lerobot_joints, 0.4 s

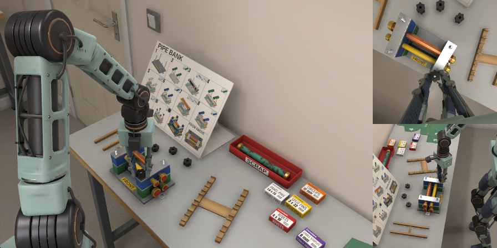R joints -46 25 -26 122 18 37 150, 395 157 121, 0 0 -100, 60 -80 0, 29. Torso joints 426. Base. Camera -139 -493 974, 59 51 -63, 66 -75 0
{"j1.pos": -45.7, "j2.pos": 24.8, "j3.pos": -25.8, "j4.pos": 122.5, "j5.pos": 17.9, "j6.pos": 36.5, "j7.pos": 150.3, "grip.pos": 21, "t1.pos": 425.8, "forward.pos": 0.0, "left.pos": 0.0, "turn_left.pos": 0.0}

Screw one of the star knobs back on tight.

{"j1.pos": -45.9, "j2.pos": 24.8, "j3.pos": -25.9, "j4.pos": 122.3, "j5.pos": 17.8, "j6.pos": 36.8, "j7.pos": 150.9, "grip.pos": 32, "t1.pos": 425.9, "forward.pos": 0.0, "left.pos": 0.2, "turn_left.pos": 0.0}
